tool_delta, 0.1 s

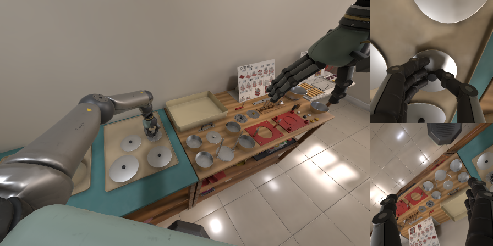R 311 205 286, 0 100 0, -98 0 18, 126, tips 0 -75 145, 23 74 147, 0 74 147, -23 74 147. L -222 723 568, 0 100 -1, 90 0 44, 16, tips 0 17 145, 23 -12 147, 0 -16 147, -23 -12 147. Base. Camera 753, 0 74 67, 100 0 0

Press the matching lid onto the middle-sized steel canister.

R500500500t500500500i500500500m500500500r500500500 L499501503499500500484t500480491i500507496m500511495r500508496 B500500500
